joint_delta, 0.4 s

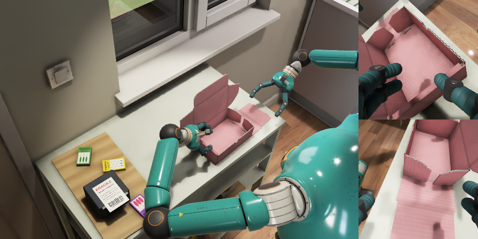R joints 52 89 -37 110 137 -56 -3, 439 -212 100, 0 79 -61, 95 19 25, 110, tips 0 -64 145, 12 63 147, -12 63 147. L joints 65 68 -37 111 112 -63 2, 453 99 104, -6 -75 -66, -74 47 -48, 39, tips 0 29 145, 12 -28 146, -12 -28 146. Torso joints 410. Base. Camera -142 800 1242, 49 -45 -75, -66 -75 2

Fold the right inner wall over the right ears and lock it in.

R430481485365614444443501t500500500i500500500m500500500 L430476535458601529496499t500500500i500500500m500499500 B500500500
